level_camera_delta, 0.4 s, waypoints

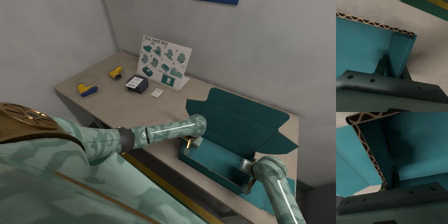R 359 650 187, 16 95 26, -85 0 52, 3. L 87 650 318, -12 99 7, -84 -14 53, 29. Base. Head 35 50. Camera 1456, 0 76 64, 100 0 0

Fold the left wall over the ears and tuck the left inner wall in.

R501503500500499499502 L497515502501500501499 B500500500
